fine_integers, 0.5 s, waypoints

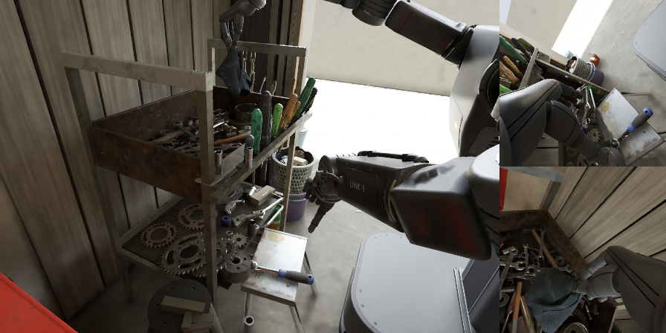R 669 23 837, -1 0 -100, 96 28 -1, 0, tips 15 36 105, 18 46 107, 3 39 105, -11 38 102, -24 40 92. L 345 202 529, 27 0 -96, -17 98 -5, 81, tips 13 11 103, 18 -89 104, 3 -89 105, -11 -90 102, -23 -88 86. Camera 256 725 921, 39 -79 -48, -89 -46 4
66948,2292,83674,-18784,-25074,150,0,1463,3585,10533,1843,4583,10655,294,3893,10474,-1052,3796,10193,-2363,3994,9192,34498,20198,52860,-2618,28621,-367,8060,1271,1066,10320,1791,-8893,10430,301,-8947,10501,-1092,-9018,10173,-2345,-8788,8572

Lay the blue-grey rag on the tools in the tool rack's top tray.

71420,2352,71674,-19031,-25046,109,0,1711,6831,8783,1543,2294,9610,421,3146,10038,-1055,3807,10199,-2349,4019,9189,34499,20163,52838,-2607,28600,-351,8060,1258,1099,10332,1774,-8840,10460,306,-8966,10498,-1087,-9037,10168,-2385,-8847,8520
